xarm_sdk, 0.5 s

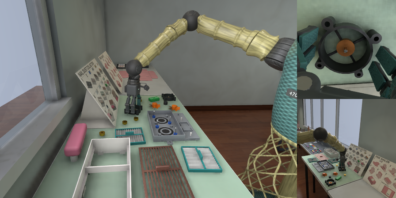R 771 -374 23, 1 0 -100, 35 93 0, 97. Base. Camera 797 507 426, -12 -92 -36, -99 11 4
arm.set_servo_cartesian([770.6, -374.0, 22.6, 179.8, 0.3, 159.2])
arm.set_gripper_position(737)
base.move(0.0, 0.0, 0.0)

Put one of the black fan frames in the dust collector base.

arm.set_servo_cartesian([769.8, -373.9, 22.6, 179.8, 0.3, 159.2])
arm.set_gripper_position(577)
